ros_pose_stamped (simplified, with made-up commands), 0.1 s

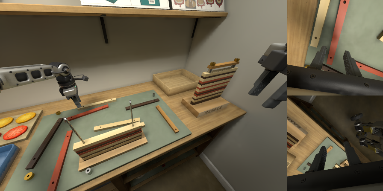R 329 -320 341, 0 0 -100, -98 19 0, 43. L 547 385 120, 0 0 -100, -87 -50 0, 43. Base. Head 0 38. Camera 127 0 502, 79 0 -61, 0 -100 0
right_pose: {position: {x: 0.3289, y: -0.3203, z: 0.3407}, orientation: {x: 0.637, y: -0.771, z: -0.001, w: 0.001}}
right_gripper: {position: 0.0431}
left_pose: {position: {x: 0.5472, y: 0.3849, z: 0.1203}, orientation: {x: -0.866, y: 0.500, z: -0.001, w: 0.000}}
left_gripper: {position: 0.0429}
base: {forward: 0.0000, left: 0.0000, turn_left: 0.000}
head: {pan: 0.001, tilt: 0.658}

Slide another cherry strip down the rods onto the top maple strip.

right_pose: {position: {x: 0.3289, y: -0.3202, z: 0.3406}, orientation: {x: 0.637, y: -0.771, z: -0.001, w: 0.001}}
left_pose: {position: {x: 0.5472, y: 0.3864, z: 0.1064}, orientation: {x: -0.866, y: 0.500, z: -0.001, w: 0.000}}
left_gripper: {position: 0.0379}
